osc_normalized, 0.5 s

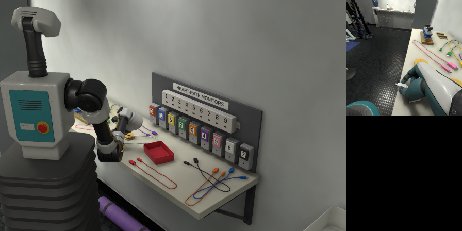R 460 -96 874, -34 40 -85, 77 64 0, 0, tips 16 36 124, 16 57 125, 7 44 65, -10 41 57, -21 41 52. Base. Camera -1241 -590 1829, 91 8 -41, 9 -100 1

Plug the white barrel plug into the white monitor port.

[0.001, -0.016, 0.163, 0.124, 0.027, -0.028, 1.00, 0.006, 0.003, 0.001, 0.000, 0.000, 0.000, 0.000, 0.007, -0.013, -0.003, 0.016, -0.009, -0.001, 0.005, -0.006, 0.000, 0.000, 0.000]
